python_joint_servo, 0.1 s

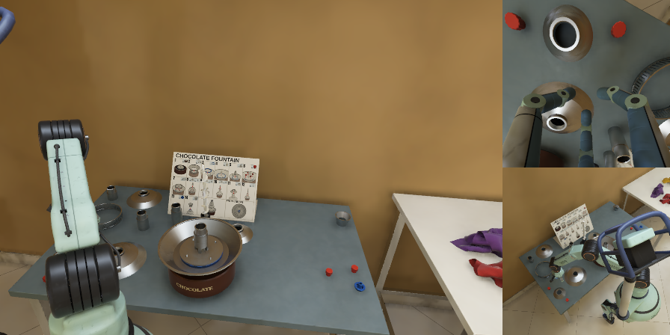R joints -36 50 81 -8 43 50, 453 348 105, 0 -1 -100, 99 -15 0, 38, tips 0 -27 147, 23 14 146, -23 13 146. Torso joints 269. Base. Camera -441 -356 913, 88 6 -47, 9 -100 4
arm.servo_j([-0.628, 0.877, 1.409, -0.136, 0.753, 0.876])
arm.gripper.move(0.038)
arm.move_thumb(0.000, -0.027, 0.147)
arm.move_index(0.023, 0.014, 0.146)
arm.move_middle(-0.023, 0.013, 0.146)
torso.move(0.269)
base.move(0.000, 0.000, 0.000)

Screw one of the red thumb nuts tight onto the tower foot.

arm.servo_j([-0.683, 0.993, 1.217, -0.132, 0.825, 0.982])
arm.move_middle(-0.023, 0.014, 0.146)
